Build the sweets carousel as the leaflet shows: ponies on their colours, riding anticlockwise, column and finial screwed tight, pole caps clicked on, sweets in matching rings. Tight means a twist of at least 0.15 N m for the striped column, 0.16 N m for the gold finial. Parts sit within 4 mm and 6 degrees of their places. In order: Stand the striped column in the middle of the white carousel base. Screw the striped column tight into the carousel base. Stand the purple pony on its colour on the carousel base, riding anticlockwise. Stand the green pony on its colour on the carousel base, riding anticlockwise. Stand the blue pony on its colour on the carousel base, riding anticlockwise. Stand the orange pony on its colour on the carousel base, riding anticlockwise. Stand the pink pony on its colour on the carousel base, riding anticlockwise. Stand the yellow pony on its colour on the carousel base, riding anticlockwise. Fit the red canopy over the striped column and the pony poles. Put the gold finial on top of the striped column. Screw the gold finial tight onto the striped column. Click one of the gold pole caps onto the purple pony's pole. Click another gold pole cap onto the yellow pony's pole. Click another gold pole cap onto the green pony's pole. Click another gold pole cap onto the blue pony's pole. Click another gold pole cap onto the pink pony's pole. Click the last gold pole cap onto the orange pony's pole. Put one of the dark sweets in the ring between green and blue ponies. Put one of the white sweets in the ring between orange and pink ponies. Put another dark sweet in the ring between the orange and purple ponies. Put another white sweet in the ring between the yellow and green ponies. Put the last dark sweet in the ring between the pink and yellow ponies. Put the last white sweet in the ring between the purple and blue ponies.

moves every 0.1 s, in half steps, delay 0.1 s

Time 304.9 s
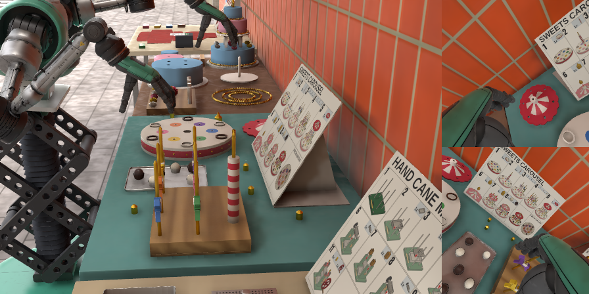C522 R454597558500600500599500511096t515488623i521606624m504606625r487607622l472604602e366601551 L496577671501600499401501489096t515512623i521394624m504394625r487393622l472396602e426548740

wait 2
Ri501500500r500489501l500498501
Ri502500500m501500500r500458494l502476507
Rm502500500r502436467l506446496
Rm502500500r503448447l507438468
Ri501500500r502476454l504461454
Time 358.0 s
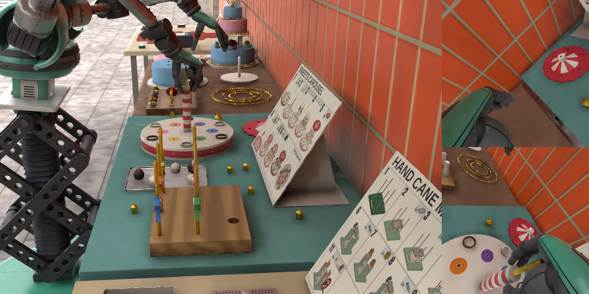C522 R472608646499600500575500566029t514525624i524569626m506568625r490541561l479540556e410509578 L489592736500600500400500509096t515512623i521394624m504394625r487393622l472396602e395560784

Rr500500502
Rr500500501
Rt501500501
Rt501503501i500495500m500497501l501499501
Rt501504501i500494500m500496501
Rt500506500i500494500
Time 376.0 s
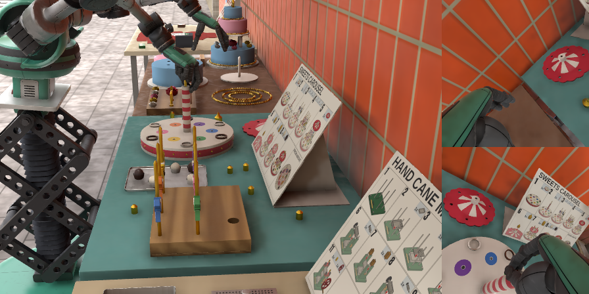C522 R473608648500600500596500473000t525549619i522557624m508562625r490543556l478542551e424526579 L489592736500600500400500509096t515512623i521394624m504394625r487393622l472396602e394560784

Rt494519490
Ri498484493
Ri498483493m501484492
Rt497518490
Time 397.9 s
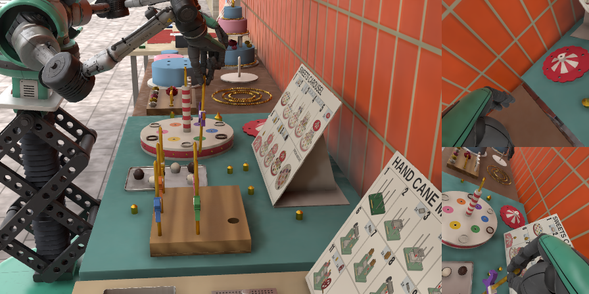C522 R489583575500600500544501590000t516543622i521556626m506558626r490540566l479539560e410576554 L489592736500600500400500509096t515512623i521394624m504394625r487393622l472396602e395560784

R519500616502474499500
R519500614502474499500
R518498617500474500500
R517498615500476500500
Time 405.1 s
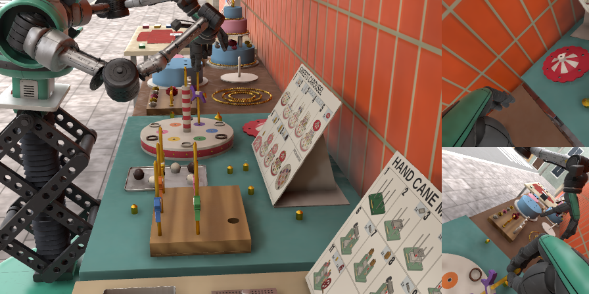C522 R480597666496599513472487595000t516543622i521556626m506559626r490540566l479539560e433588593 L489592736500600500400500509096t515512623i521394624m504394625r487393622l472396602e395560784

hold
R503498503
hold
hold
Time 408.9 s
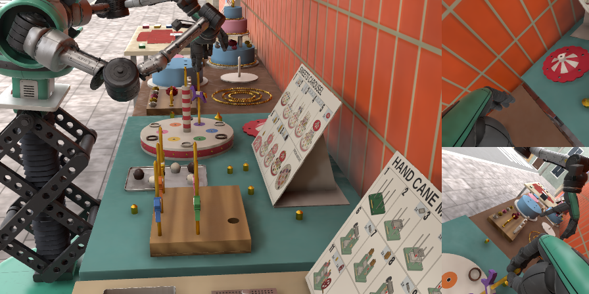C522 R481597666496599513472487595000t516543622i521556626m506559626r490540566l479539560e433587593 L489592736500600500400500509096t515512623i521394624m504394625r487393622l472396602e394560784

hold
hold
hold
R500498500
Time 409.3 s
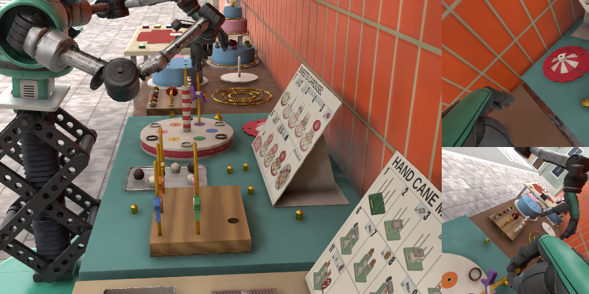C522 R481597666496599513472487595000t516543622i521556626m506559626r490540566l479539560e433588593 L489592736500600500400500509096t515512623i521394624m504394625r487393622l472396602e394560784

hold
R501498502
hold
R503498501
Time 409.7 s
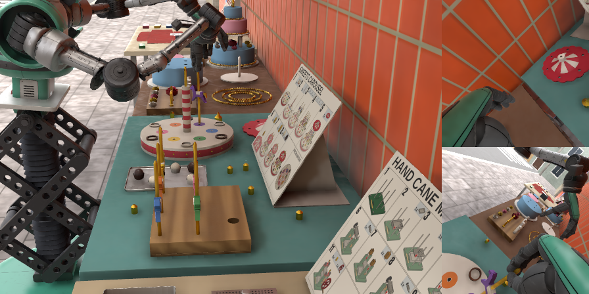C522 R481597666496599513472487595000t516543622i521556626m506559626r490540566l479539560e433587593 L489592736500600500400500509096t515512623i521394624m504394625r487393622l472396602e395560784

hold
hold
R498500501
hold
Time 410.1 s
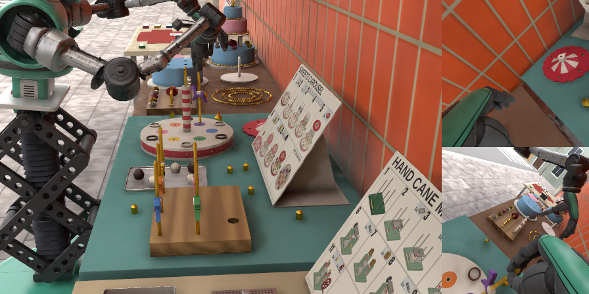C522 R481596666496599513472487595000t516543622i521556626m506559626r490540566l479539560e434587594 L489592736500600500400500509096t515512623i521394624m504394625r487393622l472396602e395560784

hold
hold
hold
hold
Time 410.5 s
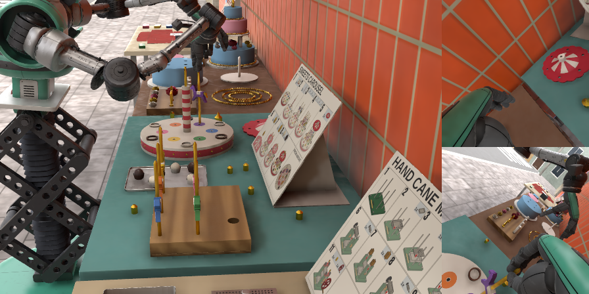C522 R481597666496599513472487595000t516543622i521556626m506559626r490540566l479539560e433587594 L489592736500600500400500509096t515512623i521394624m504394625r487393622l472396602e395560784

hold
R499500498
hold
R497498499
R497498499
hold
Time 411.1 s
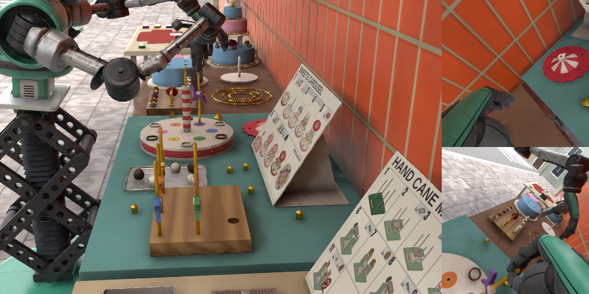C522 R481596666496599513472487595000t516543622i521556626m506559626r490540566l479539560e433587594 L489592736500600500400500509096t515512623i521394624m504394625r487393622l472396602e394560784

hold
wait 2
R501500502
hold
R501502502
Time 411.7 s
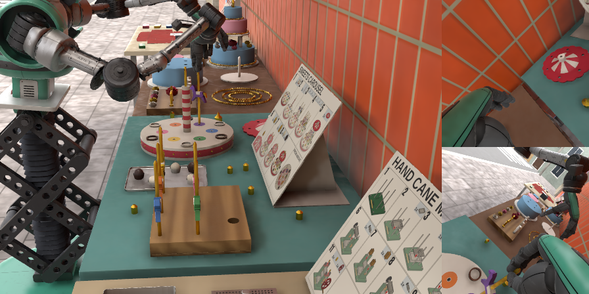C522 R481597666496599513472487595000t516543622i521556626m506559626r490540566l479539560e433587594 L489592736500600500400500509096t515512623i521394624m504394625r487393622l472396602e395560784

R501502502
R500506500
R500506500
hold
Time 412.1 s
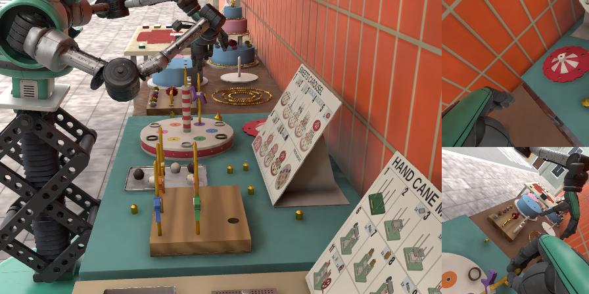C522 R481597666496599513472487595000t516543622i521556626m506559626r490540566l479539560e433588594 L489592736500600500400500509096t515512623i521394624m504394625r487393622l472396602e394560784

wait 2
R500500500
R500498500
R500496500
R498496501
R498494501
hold
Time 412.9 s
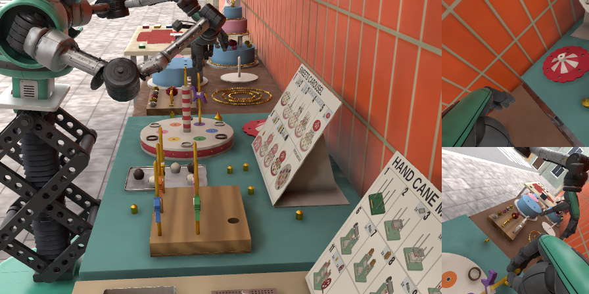C522 R481597666496599513472487595000t516543622i521556626m506559626r490540566l479539560e433588594 L489592736500600500400500509096t515512623i521394624m504394625r487393622l472396602e395560784

hold
hold
hold
hold
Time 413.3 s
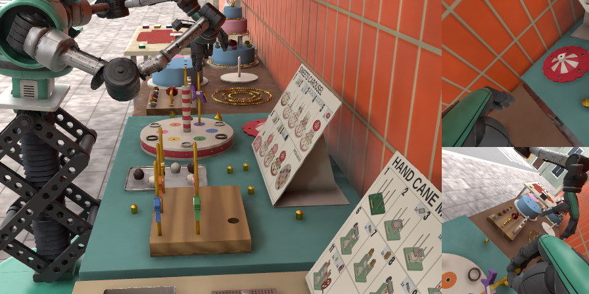C522 R481597666496599513472487595000t516543622i521556626m506559626r490540566l479539560e433587594 L489592736500600500400500509096t515512623i521394624m504394625r487393622l472396602e395560784

R499500498
hold
hold
R497498499
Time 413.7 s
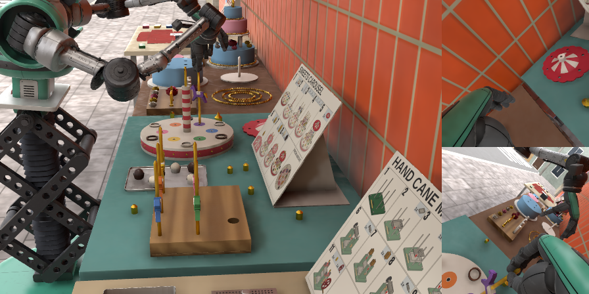C522 R481597666496599513472487595000t516543622i521556626m506559626r490540566l479539560e433587594 L489592736500600500400500509096t515512623i521394624m504394625r487393622l472396602e395560784

hold
hold
R499500498
hold
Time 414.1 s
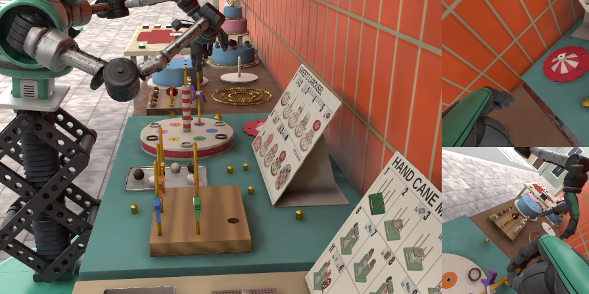C522 R481597666496599513472487595000t516543622i521556626m506559626r490540566l479539560e433588594 L489592736500600500400500509096t515512623i521394624m504394625r487393622l472396602e395560784

hold
hold
hold
hold
R501500502
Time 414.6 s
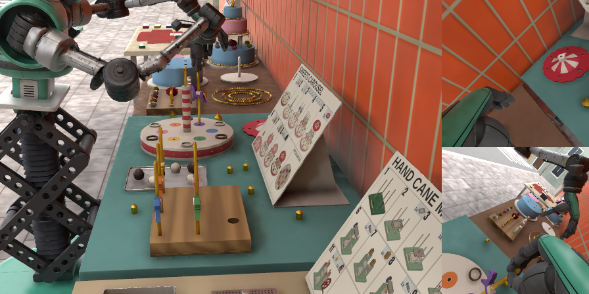C522 R481597666496599513472487595000t516543622i521556626m506559626r490540566l479539560e433588593 L489592736500600500400500509096t515512623i521394624m504394625r487393622l472396602e395560784

hold
R501502502
R500506500
R498508501
hold
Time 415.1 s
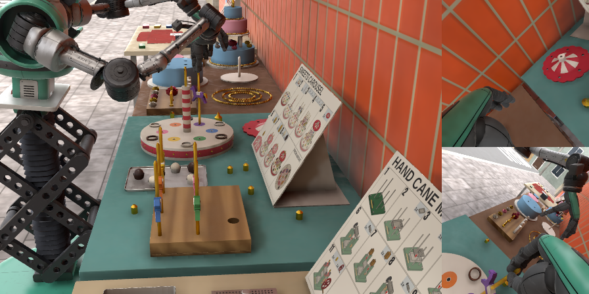C522 R481597666496599513472487595000t516543622i521556626m506559626r490540566l479539560e433588594 L489592736500600500400500509096t515512623i521394624m504394625r487393622l472396602e395560784

hold
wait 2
R502500499
R500498500
R500496500
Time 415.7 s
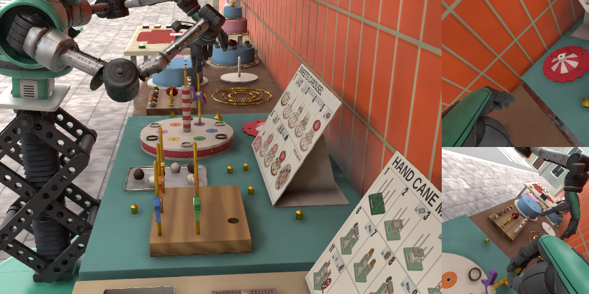C522 R481598666496599513472487595000t516543622i521556626m506559626r490540566l479539560e433588594 L489592736500600500400500509096t515512623i521394624m504394625r487393622l472396602e395560784

hold
R500494500
hold
hold
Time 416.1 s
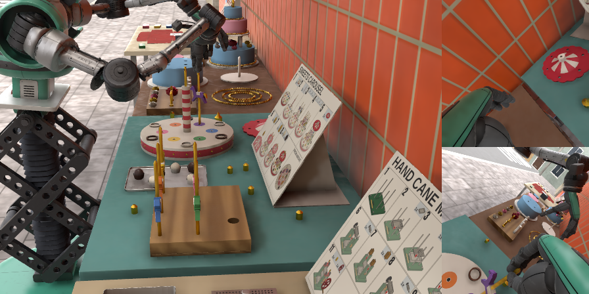C522 R481597666496599513472487595000t516543622i521556626m506559626r490540566l479539560e433588594 L489592736500600500400500509096t515512623i521394624m504394625r487393622l472396602e395560784

hold
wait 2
R497502499
R497504499
R500506500
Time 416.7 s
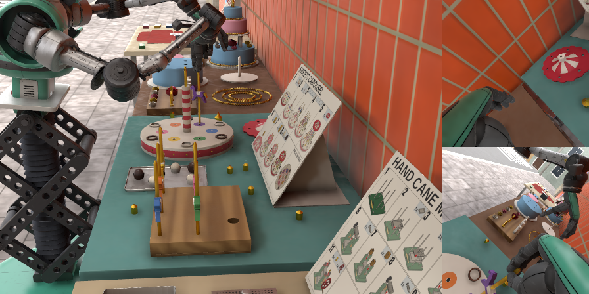C522 R481597666496599513472487595000t516543622i521556626m506559626r490540566l479539560e433588594 L489592736500600500400500509096t515512623i521394624m504394625r487393622l472396602e394560784

R500506500
hold
hold
hold
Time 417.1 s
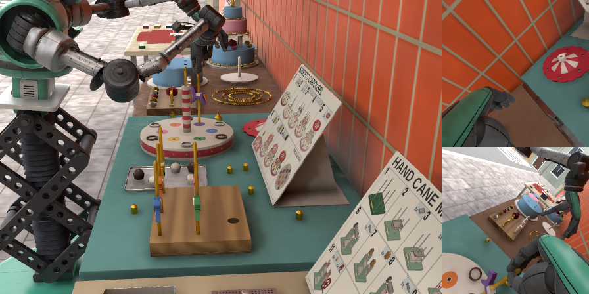C522 R481598666496599513472487595000t516543622i521556626m506559626r490540566l479539560e433588594 L489592736500600500400500509096t515512623i521394624m504394625r487393622l472396602e395560784

R501506491500494500500
R501514482501488502500
R503522481501484502500
R503524488500486500500
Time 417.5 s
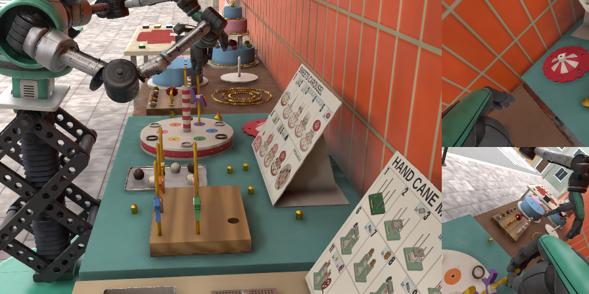C522 R481600664495599513467486593000t516543622i521556626m506559626r490540566l479539560e433588593 L489592736500600500400500509096t515512623i521394624m504394625r487393622l472396602e394560784

R501522493500486500500
R498520496500490500500
R499512498500494500500
hold
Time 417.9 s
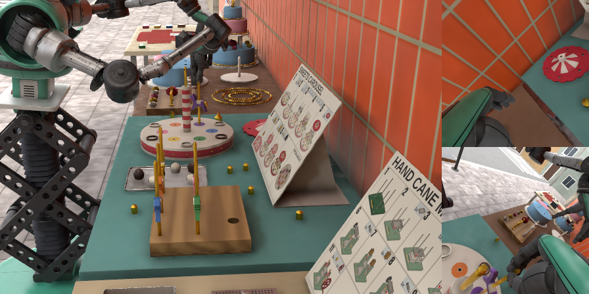C522 R481604663494599512459486590000t516543622i521556626m506559626r490540566l479539560e433589594 L489592736500600500400500509096t515512623i521394624m504394625r487393622l472396602e394560784

R500498500
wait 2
Rt500494500i500503500m500499500
Ri499503500m500499500
Rt501494501m500500499
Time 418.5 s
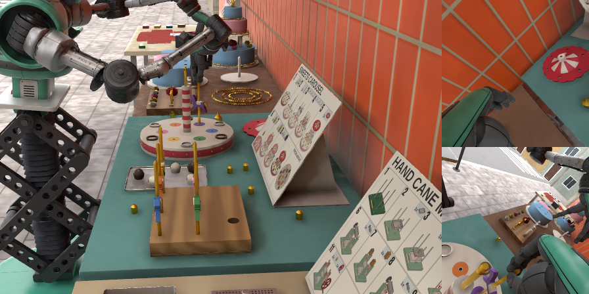C522 R481605663494599512459486590000t516542622i521556626m506559626r490540566l479539560e433589595 L489592736500600500400500509096t515512623i521394624m504394625r487393622l472396602e394560784

Rt500492501i499499499m500501500
Rt499490502i500497499m500501500
Rt498490501
R500500500t497490501
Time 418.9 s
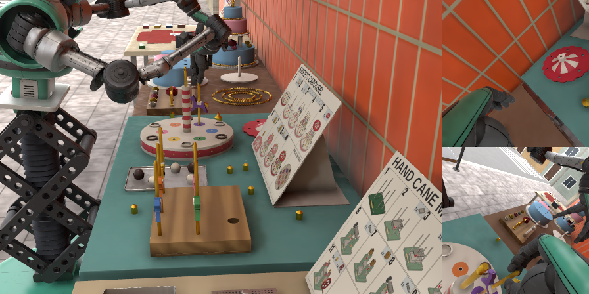C522 R481605663494599512459486590012t516531623i520557625m506559626r490540566l479539560e433589595 L489592736500600500400500509096t515512623i521394624m504394625r487393622l472396602e395560784

Rt498491501
hold
hold
Rt500506500
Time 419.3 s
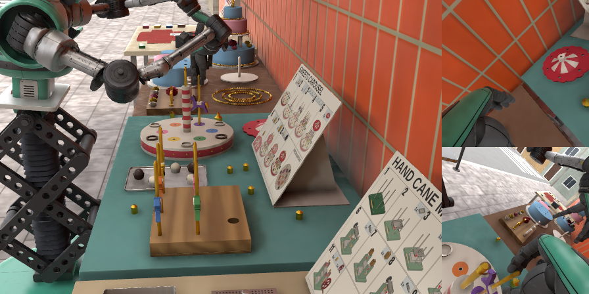C522 R481605663494599512459486590021t513521625i521556625m506559626r490540566l479539560e433589595 L489592736500600500400500509096t515512623i521394624m504394625r487393622l472396602e395560784

Rt500508500
Rt501510499
Rt501510498
Rt501510498
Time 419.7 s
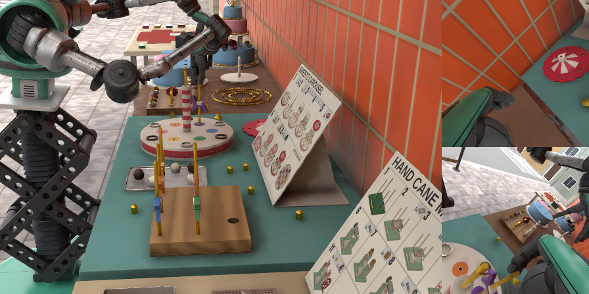C522 R481605663494599512459486590015t514528624i521556625m506559626r490540566l479539560e433589595 L489592736500600500400500509096t515512623i521394624m504394625r487393622l472396602e394560784

Rt501509498
Rt501507499
Rt501507499
Rt501507499
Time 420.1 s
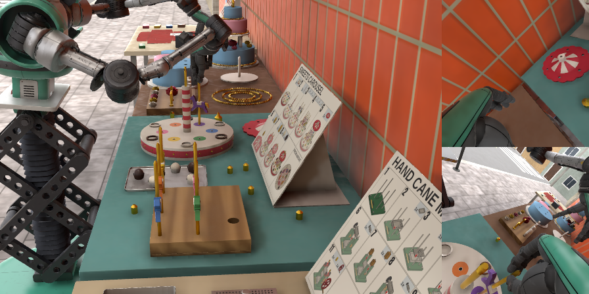C522 R481605663494599512459486590003t515539622i521556625m506559626r490540566l479539560e433589595 L489592736500600500400500509096t515512623i521394624m504394625r487393622l472396602e395560784

Rt501507498
Rt501509497i501499500
Ri501498500
Ri501497500m500498500
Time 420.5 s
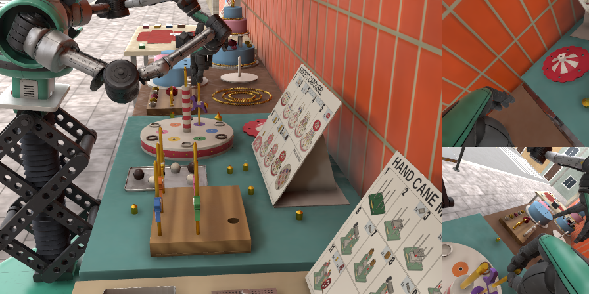C522 R481605663494599512459486590000t516544622i521557626m506561627r490540566l479539560e433589595 L489592736500600500400500509096t515512623i521394624m504394625r487393622l472396602e395560784

Rt500504498i500497499m500496499
R503500497t500503499i499497499
R503500497500506500500i499500499
R501498497500516500500
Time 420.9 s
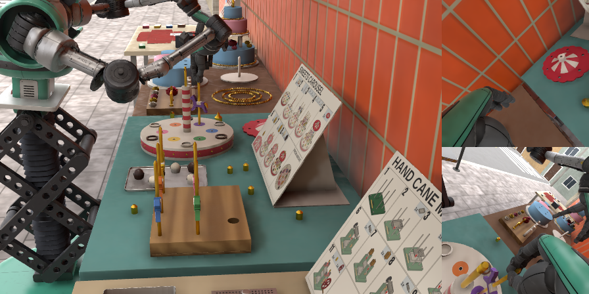C522 R481605663494599512459486590000t516545621i522554625m506561627r490540566l479539560e433589595 L489592736500600500400500509096t515512623i521394624m504394625r487393622l472396602e394560784

R497498499500524500500
R497500499500526500500
R497500499500522500500e490506476
hold
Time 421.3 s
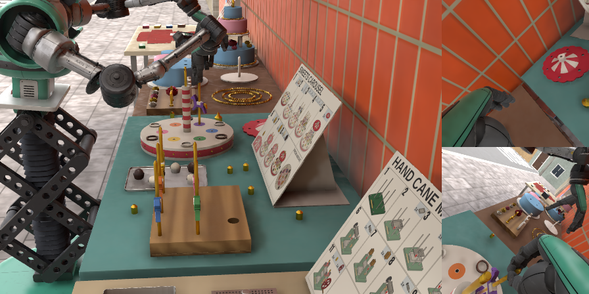C522 R482605662496599513474486596000t516545622i521555625m506561627r490540566l479539560e431591591 L489592736500600500400500509096t515512623i521394624m504394625r487393622l472396602e395560784

hold
hold
Rt500494501i500499500m500499500
R500500500t500492502i500497500m500499500
Rt501491502m500501500
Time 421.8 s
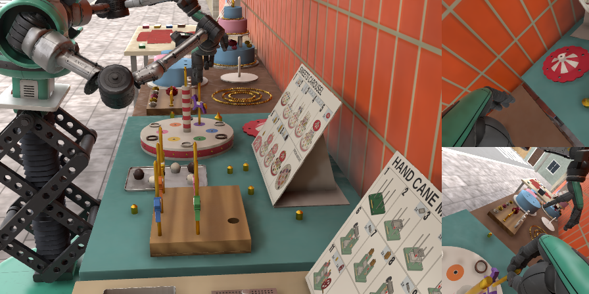C522 R481605662496599513477486596001t517542622i521555625m506561627r490540566l479539560e430591589 L489592736500600500400500509096t515512623i521394624m504394625r487393622l472396602e395560784

Rt500491502i500499500m500501500
Rt499493501i500502500
Rt498494500
Rt498494500
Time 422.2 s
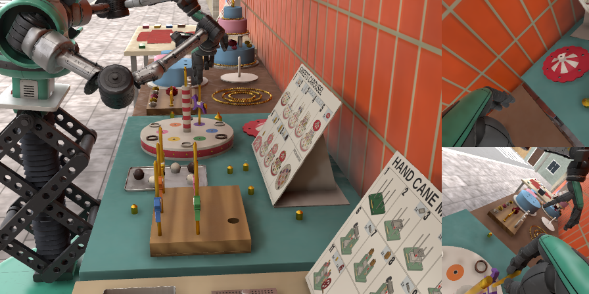C522 R482605662496599513477486596011t516532624i521554625m506561627r490540566l479539560e430591589 L489592736500600500400500509096t515512623i521394624m504394625r487393622l472396602e395560784

Rt498493500
Rt498491500
Rt498491500
Rt499494500
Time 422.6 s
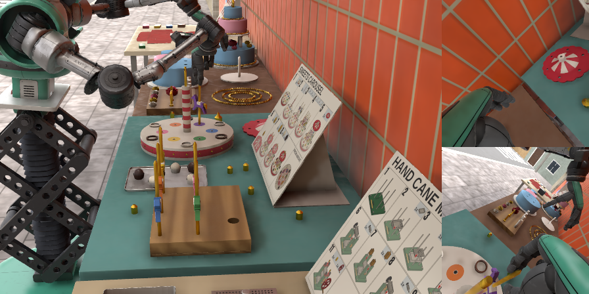C522 R482605662496599513477486596020t514524624i521555625m506561627r490540566l479539560e430591589 L489592736500600500400500509096t515512623i521394624m504394625r487393622l472396602e395560784

hold
hold
Rt499502501
Rt500508500
Rt500509499
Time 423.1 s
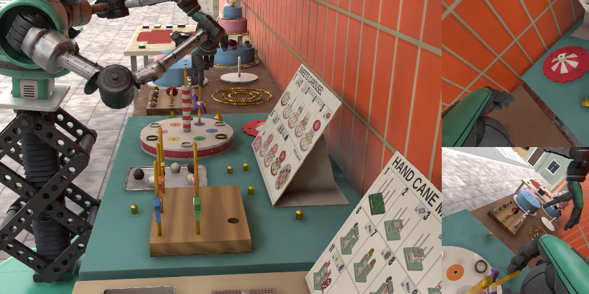C522 R482605662496599513477486596024t513520624i521555625m506561627r490540566l479539560e430591589 L489592736500600500400500509096t515512623i521394624m504394625r487393622l472396602e395560784

Rt501510499
Rt501509499
Rt501508499
Rt501508499
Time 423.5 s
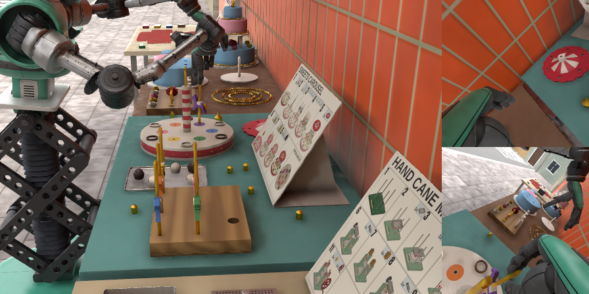C522 R482605662496599513477486596011t514532623i521555625m506561627r490540566l479539560e430591589 L489592736500600500400500509096t515512623i521394624m504394625r487393622l472396602e395560784

Rt502508498
Rt502508498
Rt502507498
Rt501506499
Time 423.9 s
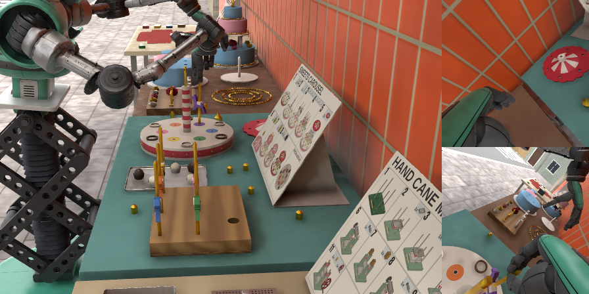C522 R482605662496599513477486596002t516541621i521555625m506561627r490540566l479539560e430591589 L489592736500600500400500509096t515512623i521394624m504394625r487393622l472396602e395560784

Rt501506499m500499500
hold
R500498500500492500500t500505499
R500498500500480500500t500505499
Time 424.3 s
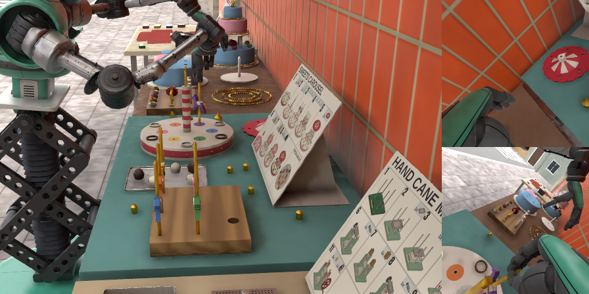C522 R482605662496599513477486596000t517545621i521556625m507562628r490540566l479539560e430591589 L489592736500600500400500509096t515512623i521394624m504394625r487393622l472396602e395560784

R503498501499468498500t500505499i500499500
R503500501499464498500t500506498i499497500
R501500502500470500500t500508497i499498500
hold
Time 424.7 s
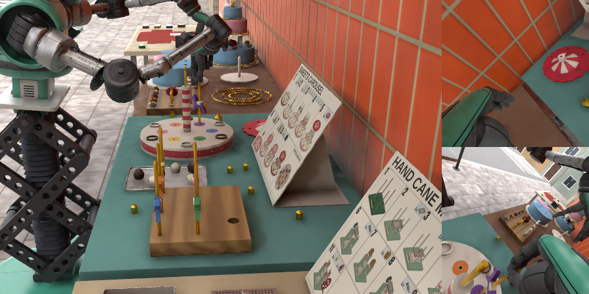C522 R482605663494599512457487589000t517547622i521556626m507563628r490540566l479539560e433588594 L489592736500600500400500509096t515512623i521394624m504394625r487393622l472396602e395560784

R500498500
Ri501499499
hold
hold
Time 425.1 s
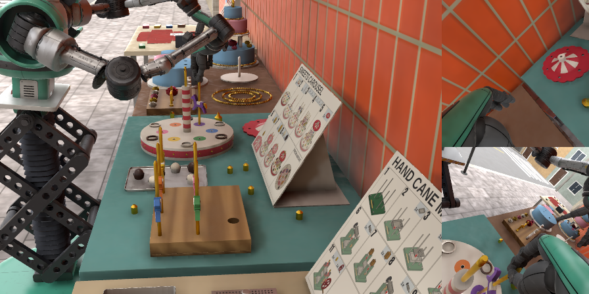C522 R482605662493599512453486587000t517548621i521557626m507564628r490540566l479539560e434587596 L489592736500600500400500509096t515512623i521394624m504394625r487393622l472396602e395560784

R501500497m500496499
R502500495500498500500
R505498496500486500500t499505498
R504498498500474500500
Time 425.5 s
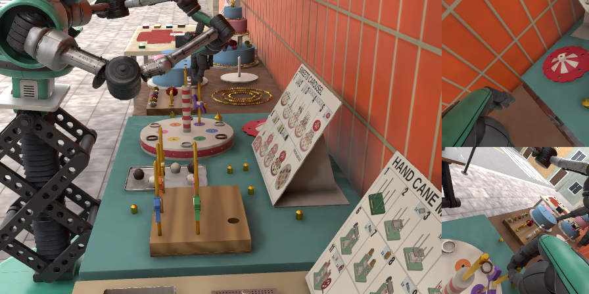C522 R482605662493599512453486587000t517548621i522559626m507564628r490540566l479539560e434587596 L489592736500600500400500509096t515512623i521394624m504394625r487393622l472396602e395560784

R503500503500466500500e517468530
R502500504499468498500
R501498502499478498500e511472515
hold
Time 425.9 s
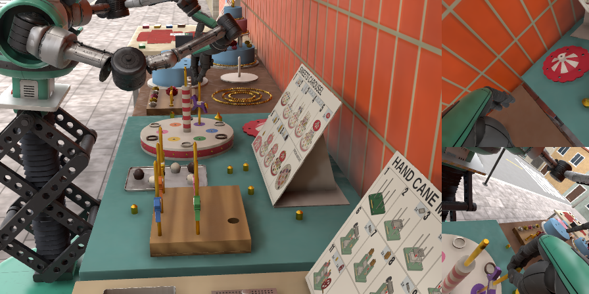C522 R483605662491599510435486575000t517548621i522559626m507564628r490540566l479539560e437582601 L489592736500600500400500509096t515512623i521394624m504394625r487393622l472396602e395560784

hold
hold
hold
Rt500493501i499497499m500499500
Rt500492502m500499500
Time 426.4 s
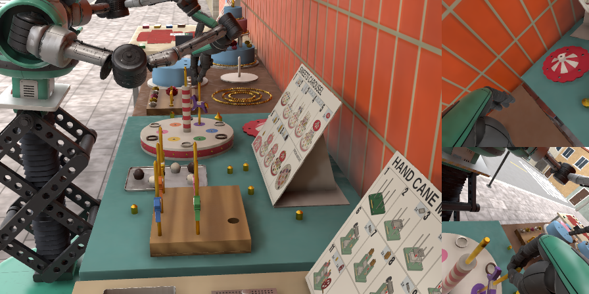C522 R483605662491599510433487573000t517548621i522558626m507564628r490540566l479539560e438580602 L489592736500600500400500509096t515512623i521394624m504394625r487393622l472396602e394560784

Rt501490503m500501500
Rt500489502m500501500
Rt499491502i500498500
Rt498493501
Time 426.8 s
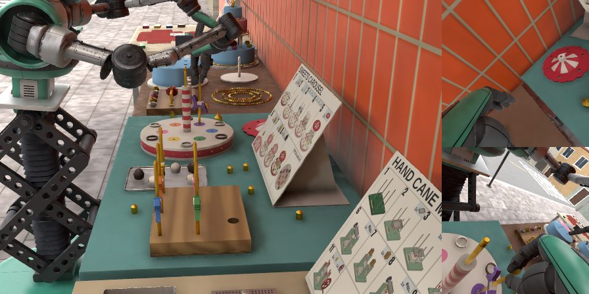C522 R483605662491599510434487574007t517538624i521556625m507564628r490540566l479539560e438580602 L489592736500600500400500509096t515512623i521394624m504394625r487393622l472396602e394560784

Rt498493501
Rt498494500
Rt498494500
Rt498494500i500501500
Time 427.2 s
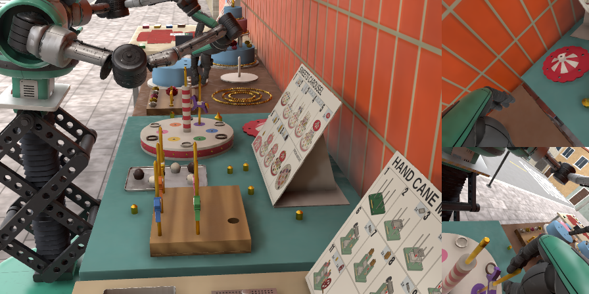C522 R483605662491599510434487574015t515529625i521555625m507564628r490540566l479539560e438580602 L489592736500600500400500509096t515512623i521394624m504394625r487393622l472396602e394560784

Rt499494500
Rt499494500
hold
R498498501
